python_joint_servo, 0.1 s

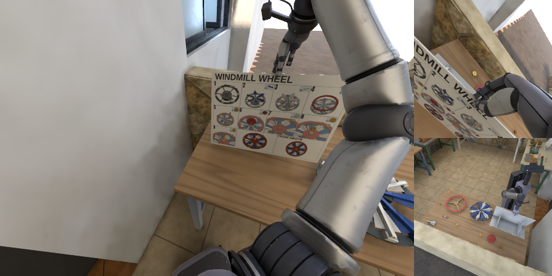R joints 153 59 64 66 -93 -114 41, 424 -422 373, -19 18 -97, 68 -69 -26, 0, tips 13 34 104, 21 44 105, 6 44 104, -9 37 47. Torso joints 684. Base. Head -26 46. Camera 124 -38 538, 63 -30 -72, -43 -90 0
arm.servo_j([2.664, 1.027, 1.118, 1.144, -1.615, -1.984, 0.707])
arm.gripper.move(0.000)
arm.move_thumb(0.013, 0.034, 0.104)
arm.move_index(0.021, 0.044, 0.105)
arm.move_middle(0.006, 0.044, 0.104)
arm.move_ring(-0.009, 0.037, 0.047)
torso.move(0.684)
base.move(0.000, 0.000, 0.000)
head.move(-0.448, 0.798)

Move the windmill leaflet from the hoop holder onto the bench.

arm.servo_j([2.664, 1.129, 1.095, 1.299, -1.618, -1.950, 0.781])
arm.move_thumb(0.018, 0.065, 0.086)
arm.move_index(0.015, 0.027, 0.096)
arm.move_middle(0.003, 0.028, 0.094)
head.move(-0.447, 0.798)
